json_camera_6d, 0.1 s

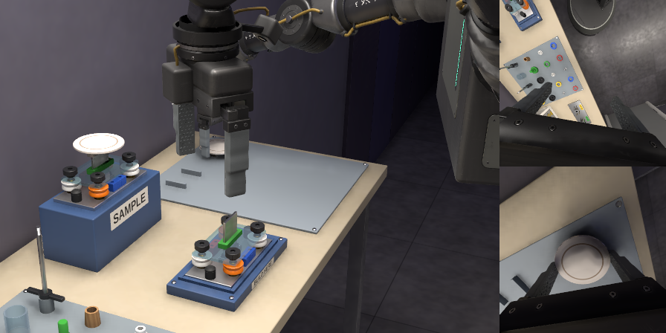R -75 -51 1859, -1 91 40, 61 -31 73, 93. L -44 -4 817, -1 91 41, 49 36 -79, 110. Camera 728, 1 -91 -41
{"right": {"position": [-0.075, -0.051, 1.859], "rotation": [-0.794, -0.255, 0.553, 0.608, -0.313, 0.729], "gripper": 0.093}, "left": {"position": [-0.044, -0.004, 0.817], "rotation": [0.874, -0.189, 0.448, 0.486, 0.363, -0.795], "gripper": 0.110}}

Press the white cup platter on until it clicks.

{"right": {"position": [-0.075, -0.051, 1.859], "rotation": [-0.793, -0.255, 0.553, 0.609, -0.313, 0.729], "gripper": 0.083}, "left": {"position": [-0.044, -0.004, 0.817], "rotation": [0.874, -0.189, 0.448, 0.486, 0.363, -0.795], "gripper": 0.110}}
